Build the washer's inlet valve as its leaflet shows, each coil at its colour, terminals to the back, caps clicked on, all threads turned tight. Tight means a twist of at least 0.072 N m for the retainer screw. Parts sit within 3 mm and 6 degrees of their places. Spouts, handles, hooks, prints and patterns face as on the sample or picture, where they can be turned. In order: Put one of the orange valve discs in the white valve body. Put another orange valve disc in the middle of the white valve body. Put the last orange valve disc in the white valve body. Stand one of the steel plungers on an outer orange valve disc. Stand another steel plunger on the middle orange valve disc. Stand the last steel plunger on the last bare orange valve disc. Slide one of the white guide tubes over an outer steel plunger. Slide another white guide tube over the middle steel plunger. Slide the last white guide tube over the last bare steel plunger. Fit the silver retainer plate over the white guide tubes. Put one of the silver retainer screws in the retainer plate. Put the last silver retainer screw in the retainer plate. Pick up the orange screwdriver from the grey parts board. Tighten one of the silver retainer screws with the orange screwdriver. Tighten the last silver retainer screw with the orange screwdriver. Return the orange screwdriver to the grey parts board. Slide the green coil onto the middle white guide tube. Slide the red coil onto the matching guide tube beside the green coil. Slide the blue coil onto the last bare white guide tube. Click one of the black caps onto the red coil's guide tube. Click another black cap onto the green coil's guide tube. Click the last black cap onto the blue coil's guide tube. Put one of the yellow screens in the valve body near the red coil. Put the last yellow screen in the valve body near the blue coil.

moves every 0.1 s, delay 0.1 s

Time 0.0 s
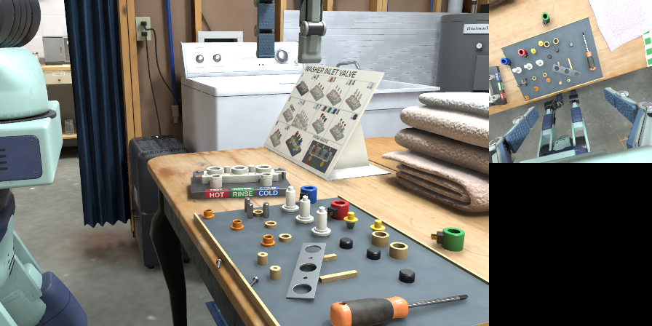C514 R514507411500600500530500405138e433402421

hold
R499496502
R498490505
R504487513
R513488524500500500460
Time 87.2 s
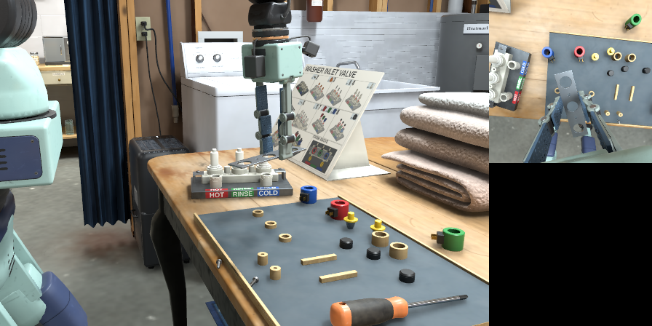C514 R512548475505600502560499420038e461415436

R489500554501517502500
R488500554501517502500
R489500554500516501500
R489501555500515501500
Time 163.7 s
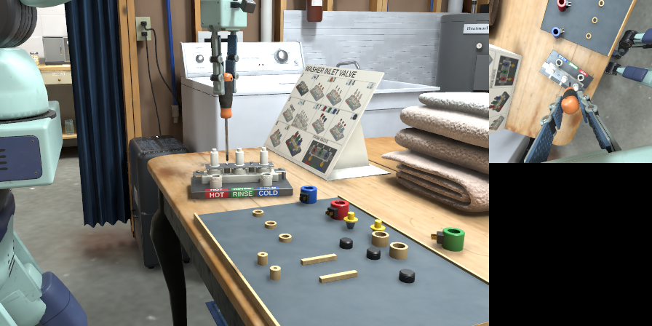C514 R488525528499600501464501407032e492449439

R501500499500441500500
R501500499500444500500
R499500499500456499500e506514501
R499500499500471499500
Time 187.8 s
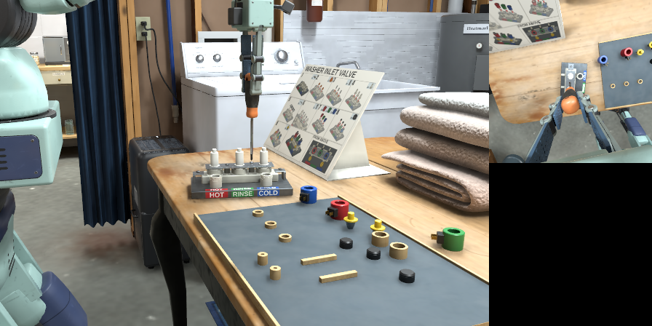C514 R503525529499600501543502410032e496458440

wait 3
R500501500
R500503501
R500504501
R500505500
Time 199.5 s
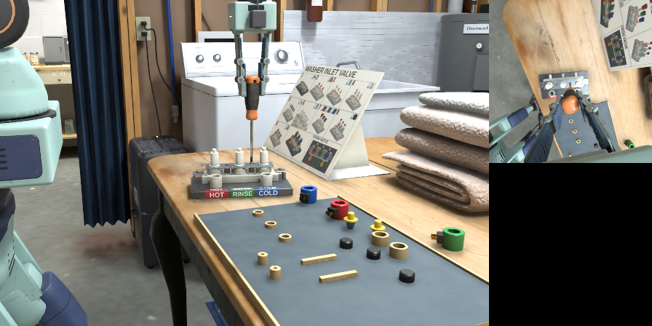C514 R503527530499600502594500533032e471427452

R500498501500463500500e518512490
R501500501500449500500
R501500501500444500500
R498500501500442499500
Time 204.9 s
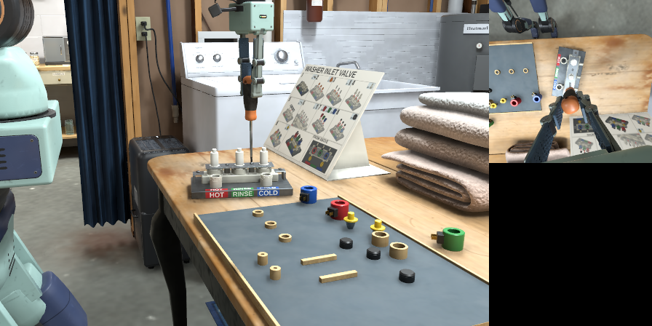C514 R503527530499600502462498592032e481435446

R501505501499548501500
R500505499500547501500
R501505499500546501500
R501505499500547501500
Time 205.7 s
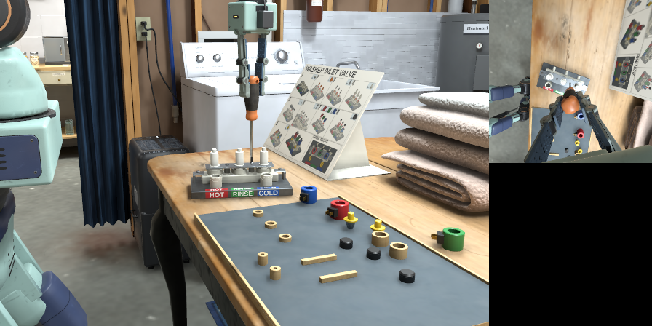C514 R503527530499600502585500553032e471428452

R501505499500522501500
hold
hold
hold
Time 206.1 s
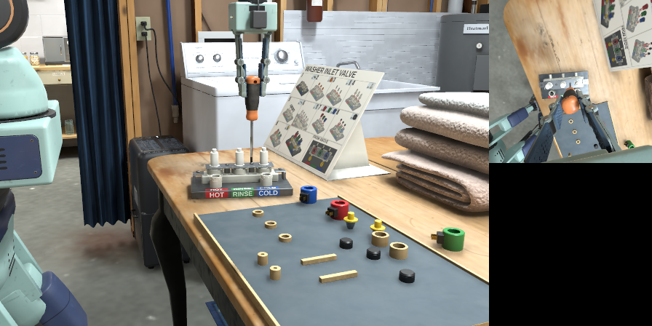C514 R503527530499600502595500530032e470427453

R500504499
R500500499500499500500
R500496499500496500500
R500494501499488500500e508505495
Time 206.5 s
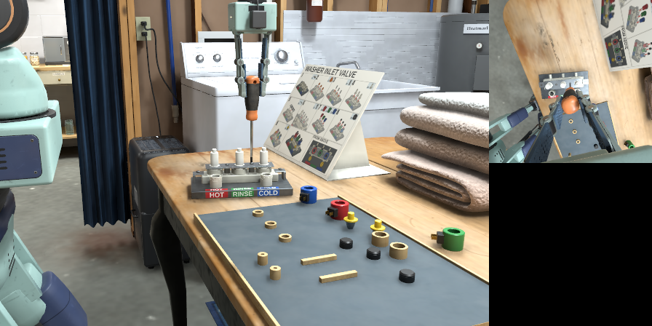C514 R503527529499600502595500532032e470427452

R500495502499477500500e513509492
R501499500500461500500
R500500499501448500500
R499500501500443500500
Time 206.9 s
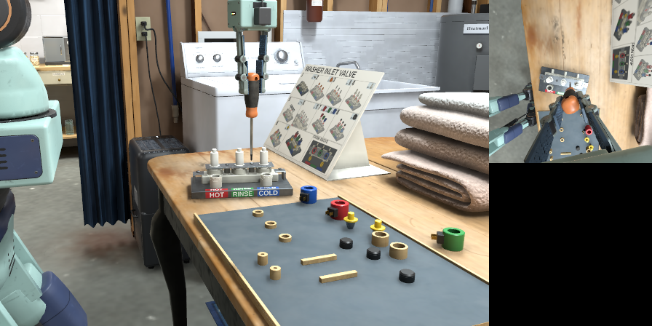C514 R504526530499600501572500569032e476430449

R499500501500442499500
R498500501500441499500
R500500499501442500500
R500500500500442500500
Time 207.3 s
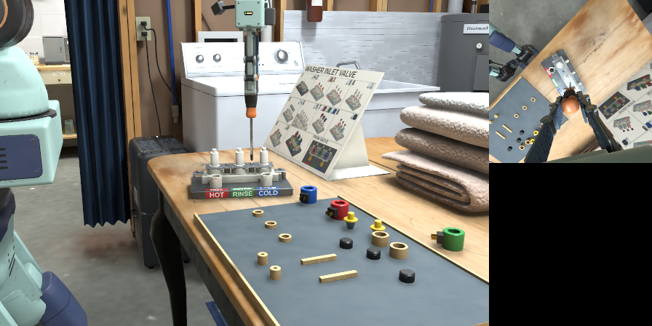C514 R503525530499600501492499600032e481435446

R500501501500441500500
R498500500500441499500
R499500498501442499500
R499500499500441499500
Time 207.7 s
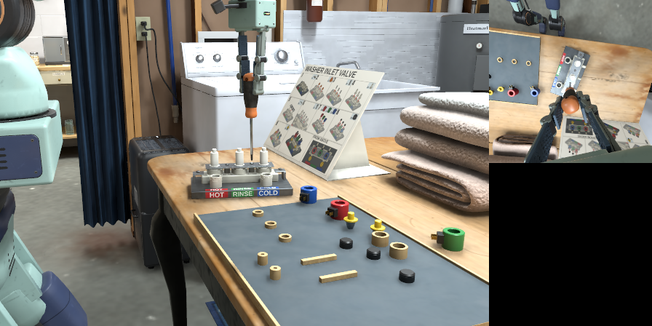C514 R503526530499600501419499558032e486440443

R501500500500441500500
R500501500500442500500
R500500499500441500500
R499500500500442499500
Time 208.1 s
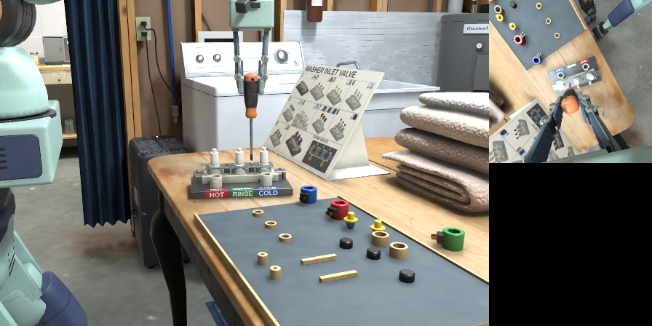C514 R503526529499600501404499474032e490447442

R499500500500442499500
R501500499500441500500
R501500499500441500500
R502500500500442500500
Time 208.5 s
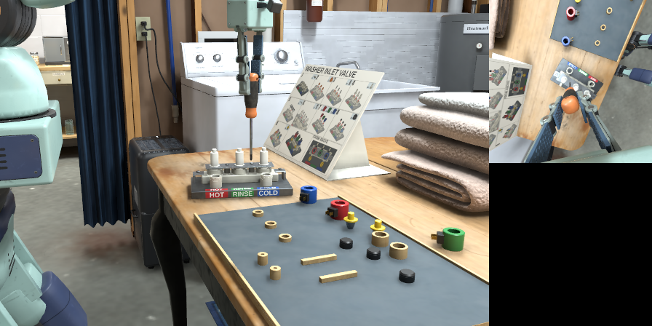C514 R503525529499600501460501408032e493452441

R499500500500445499500
R499500500500455499500e505512500
R501500500500469500500
R500500500500483500500
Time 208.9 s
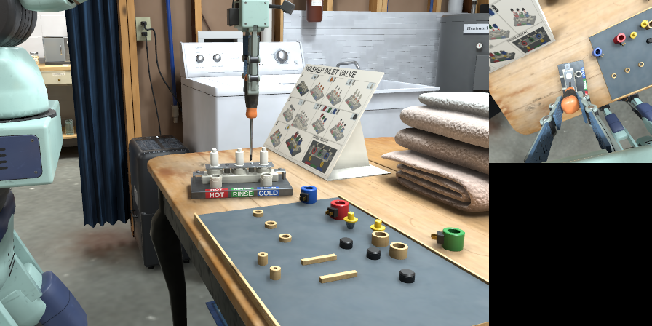C514 R503525529499600502531502405032e495457440

R500500500500492500500
hold
R500500501500499500500
hold
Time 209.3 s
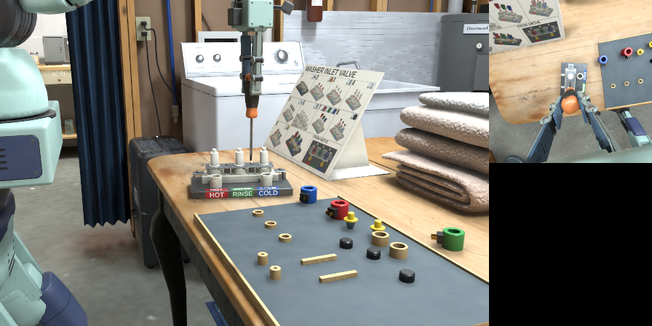C514 R503526529499600501542502409032e495458441

hold
hold
R501501500
R501502500
R501505500
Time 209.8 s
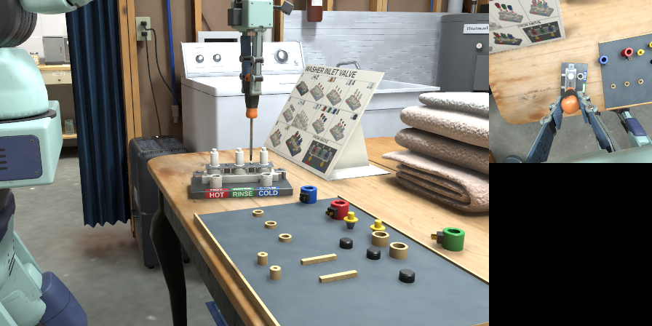C514 R503526529499600501542502409032e495458441

R500507500
R500507500500506500500
R499507500500517500500
R501507500500529501500
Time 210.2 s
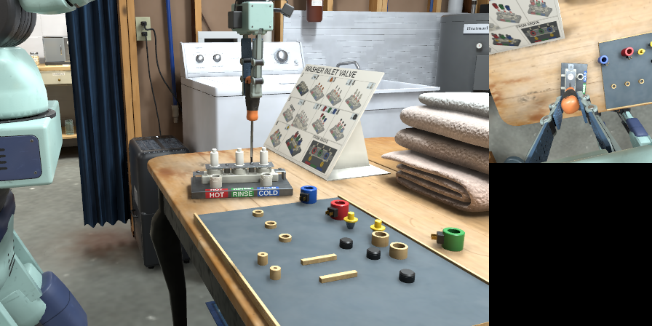C514 R503527529499600501536502407032e495457441

R500506500500539501500
R500505500500546501500
R499505501500546500500
R501505500500546501500
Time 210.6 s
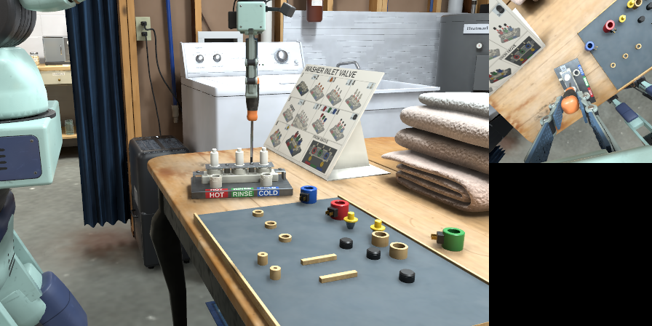C514 R503527529499600501478501403032e493453441

R501505501500547501500
R499505501500548500500
R499505500500548500500
R500505500500548500500
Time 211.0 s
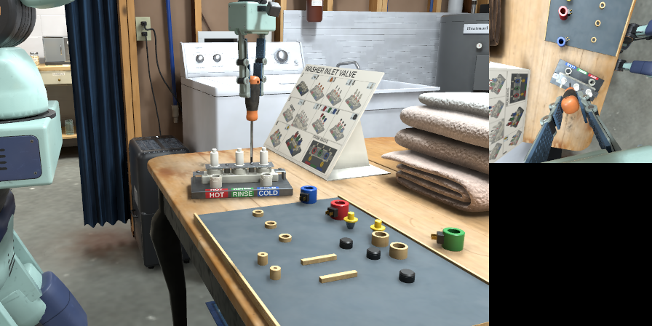C514 R503527530499600501420500440032e490447442

R502505500500547501500
R500505500500548500500
R500505500500547500500
R500505501499548500500
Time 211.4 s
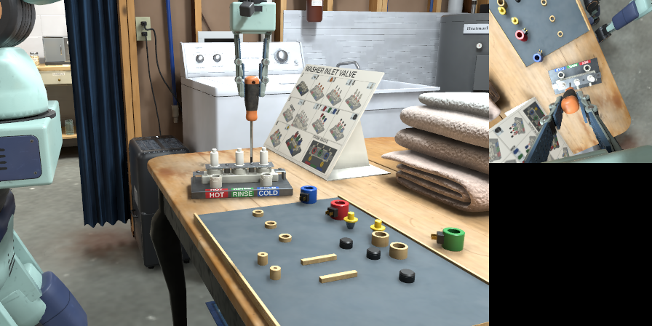C514 R503527530499600502400499505032e487442443

R501505501499548501500
R500505501499547500500
R500505500500548500500
R500505500500547500500
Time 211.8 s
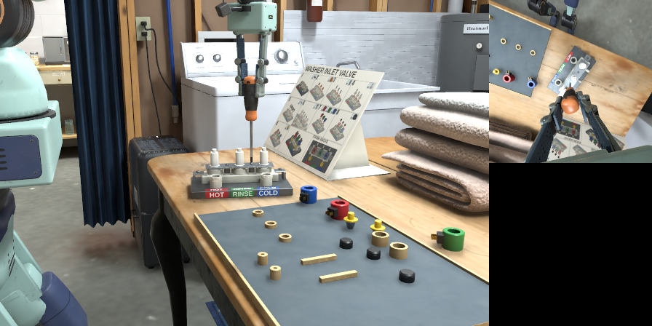C514 R503527530499600501434498575032e483437446

R500505500500547500500
R502505500500548501500
R502505500500547501500
R500505500500547500500
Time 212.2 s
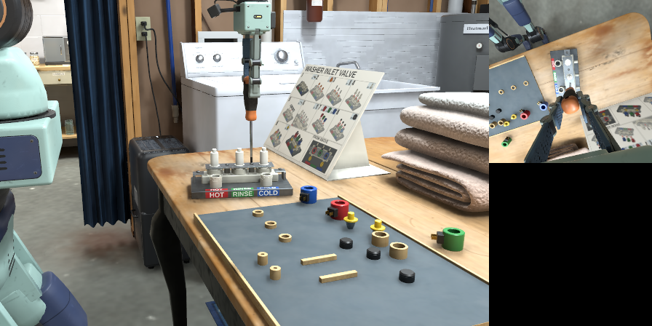C514 R504527530498600502490498599032e479433448

R500505501499547500500
R500505500500548500500
R500505500500548500500
R500505500500548500500
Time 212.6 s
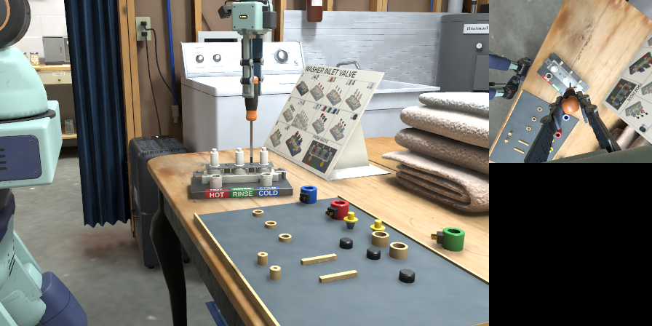C514 R503527530499600501557500582032e473429451

R502505500500544501500
R501505500500537500500
R501505500500527500500
R501505500500515500500
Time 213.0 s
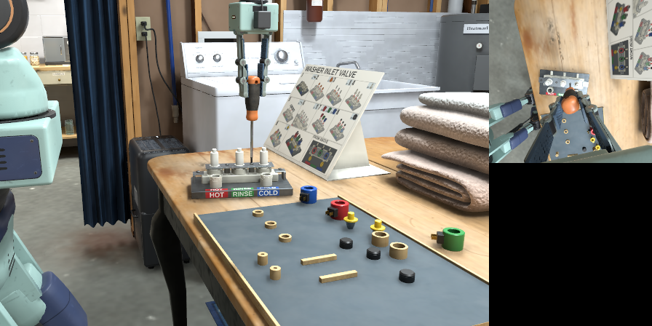C514 R504528530499600501593501536032e470427454

hold
hold
R500505500500500499500
hold
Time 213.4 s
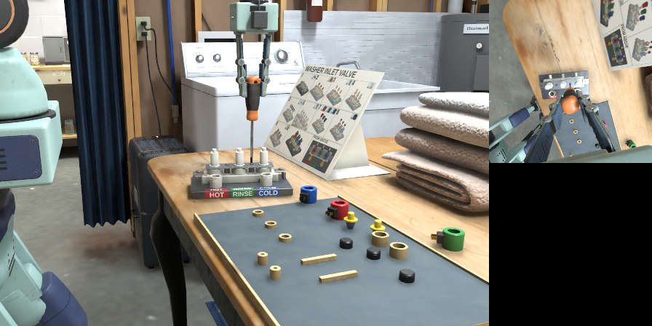C514 R504528530498600501596501528032e470427454

R500504500
R501499500500498500500
R499496500500494499500e505501493
R499495500500485499500e508503491
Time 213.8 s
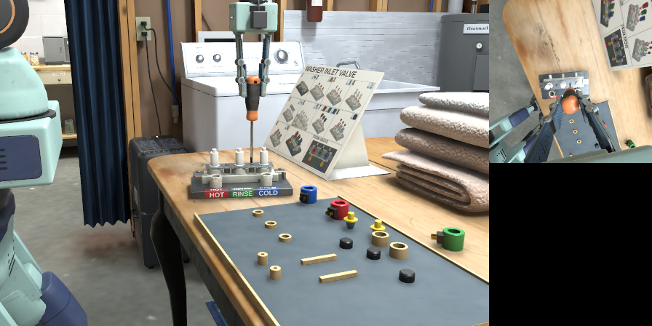C514 R504527530499600501595501531032e471427453

R501496500500474500500
R500499500500458500500
R500500501500447500500
R498500500500442499500
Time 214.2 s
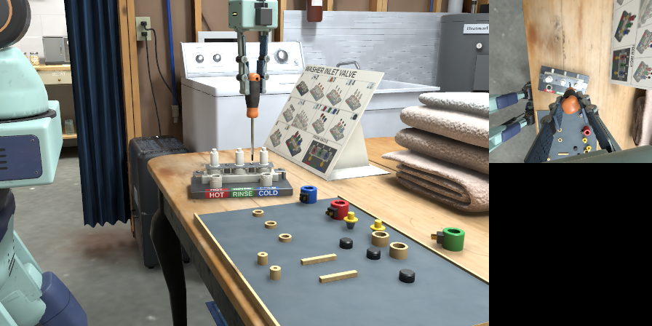C514 R504526530499600501561500579032e475430450

R500500501500442500500
R500500500500442500500
R500500498501442500500
R498501498501441499500
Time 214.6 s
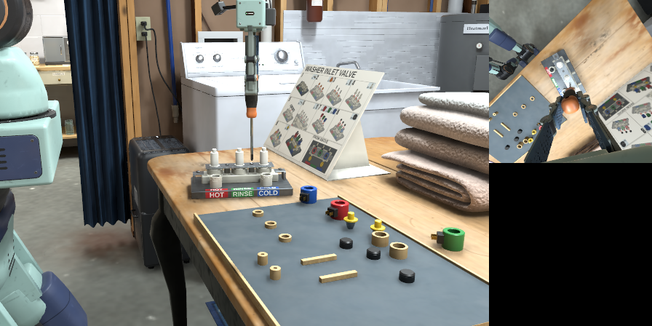C514 R503526530499600501489499599032e481435447

R498500500500442499500
R499500500500441499500
R500500499500442500500
R500500499500442500500
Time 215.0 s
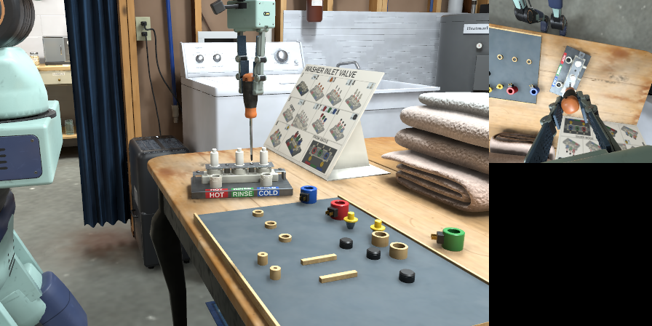C514 R503526530499600501416499555032e485440444

R501500500500441500500
R501501500500441500500
R501501500500442500500
R499500500500442499500
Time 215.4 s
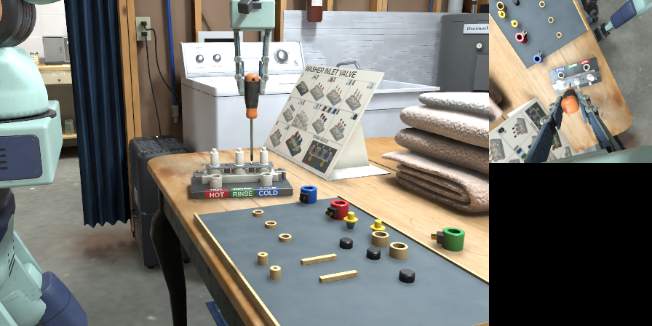C514 R503526530499600501404499470032e490446442

R499500500500441499500
R500500500500441500500
R501500500500441500500
R501500500500441500500
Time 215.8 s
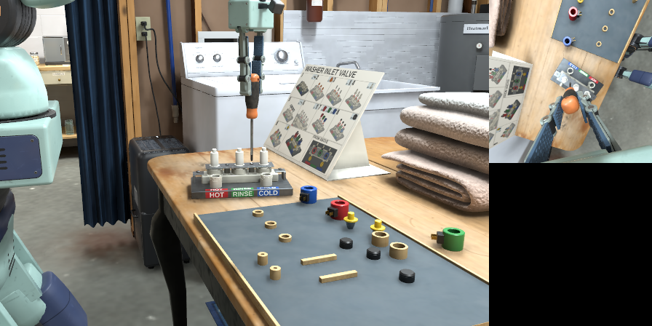C514 R503526530499600501463501407032e493452441

R501500500500446500500
R499500500500457499500
R500500500500473500500
R500499500500485500500e502505499
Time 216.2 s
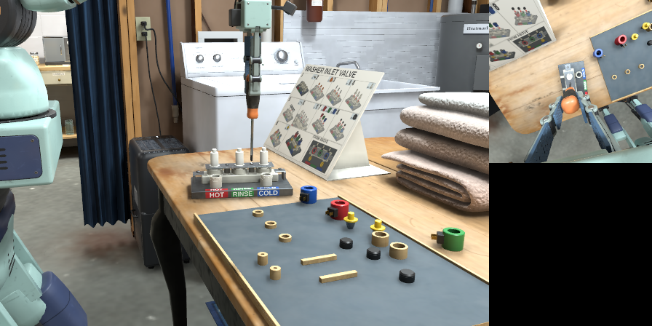C514 R503526530499600501532501405032e495456441

R500500500500494500500
hold
R500500500500499500500
hold
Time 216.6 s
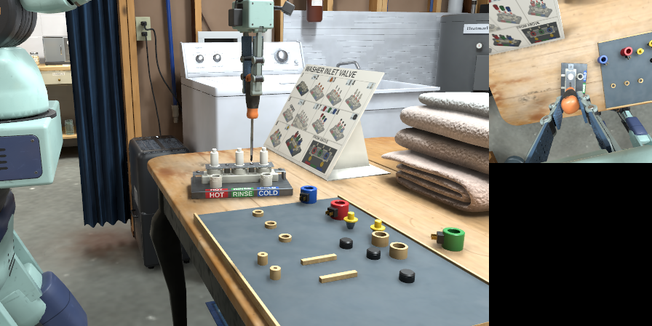C514 R504526529499600501541501409032e495457441

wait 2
R500500500
R500502500
R500504500
R500506500
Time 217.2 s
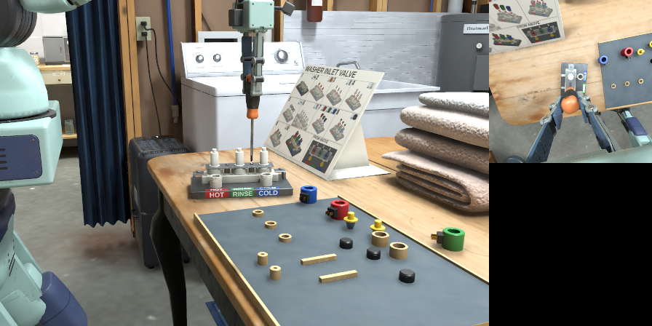C514 R504527530499600501541502409032e495457441

R500506500500503500500
R500507500500513500500
R499507500500525500500
R499506500500536500500
